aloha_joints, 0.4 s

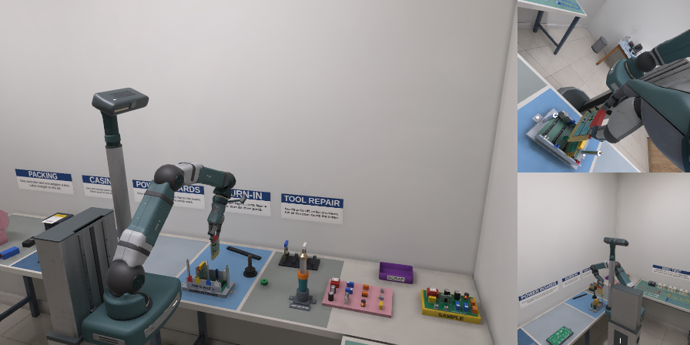R joints -79 36 78 104 166, 151 446 246, -14 0 -99, 0 -100 0, 22, tips 15 21 124, 15 70 125, 7 45 63. Torso joints 589. Base. Camera 801 -879 969, -31 90 -29, 95 32 -3
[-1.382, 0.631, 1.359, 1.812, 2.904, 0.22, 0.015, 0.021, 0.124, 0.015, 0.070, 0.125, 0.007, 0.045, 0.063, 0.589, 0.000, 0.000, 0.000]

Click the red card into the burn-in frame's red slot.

[-1.379, 0.632, 1.357, 1.812, 2.900, 0.06, 0.016, 0.039, 0.120, 0.017, 0.053, 0.121, 0.007, 0.045, 0.063, 0.589, -0.084, 0.000, 0.001]
